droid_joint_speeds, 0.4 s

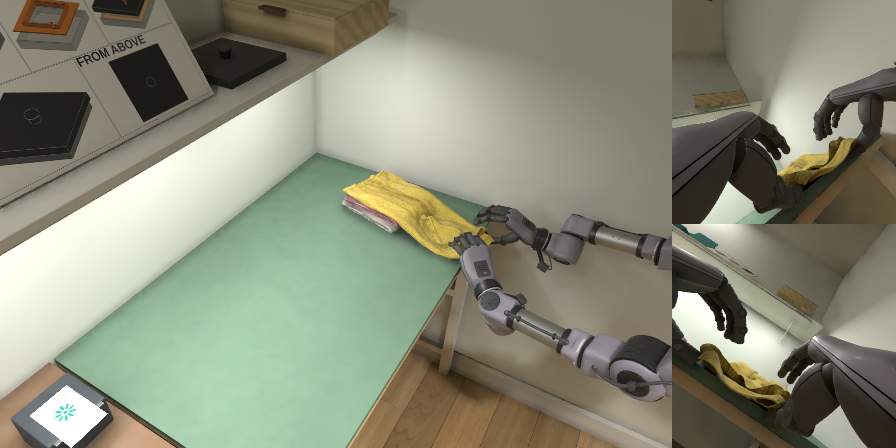R joints 39 1 39 136 -31 -136, 769 -94 29, 84 32 -44, 41 16 90, 44, tips 15 18 125, 23 76 125, 5 77 125, -13 75 122, -34 76 110. L joints 38 -4 43 120 -35 -123, 745 18 34, 76 -48 -44, -37 24 -90, 44, tips 16 -18 124, 23 -76 125, 5 -77 125, -13 -75 122, -34 -76 109. Torso joints 443. Base. Camera 258 1019 938, 55 -57 -61, -72 -70 1

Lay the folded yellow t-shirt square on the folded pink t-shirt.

[-0.01, 0.00, 0.07, -0.07, 0.05, 0.08, 0.62, -0.001, -0.003, 0.000, 0.000, -0.003, 0.000, 0.000, -0.009, 0.000, 0.000, 0.003, 0.000, 0.000, 0.000, 0.000, 0.07, 0.01, -0.10, 0.05, -0.02, -0.05, 0.66, 0.001, 0.001, 0.002, -0.001, 0.003, 0.001, 0.000, 0.008, 0.001, 0.001, -0.001, 0.000, 0.000, -0.002, 0.000, 0.000, 0.000, 0.000, 0.000]
